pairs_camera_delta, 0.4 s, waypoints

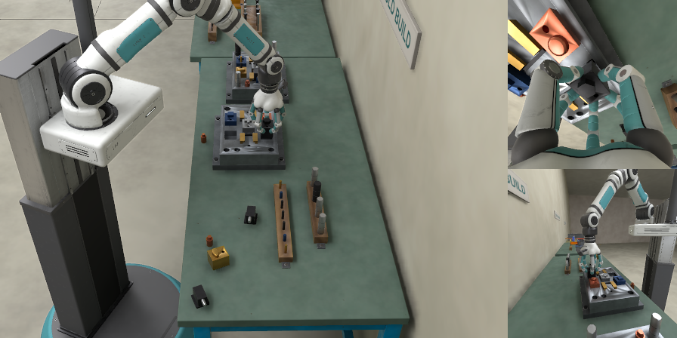R 46 -151 2056, -3 77 64, 2 64 -77, 46, tips 0 -35 146, 26 -9 146, 15 25 145, -15 25 145, -26 -9 146. Base. Camera 2164, 1 -77 -64

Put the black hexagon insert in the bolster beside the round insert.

position x=+0 y=+5 z=+4 grip=-15 thumb thumb_x=+0 thumb_y=+32 thumb_z=-18 index index_x=-40 index_y=+11 index_z=-31 middle middle_x=+1 middle_y=-35 middle_z=-17 ring ring_x=+0 ring_y=-35 ring_z=-17 little little_x=+41 little_y=+11 little_z=-32 | base forward=+0 left=+0 turn_left=+0.0
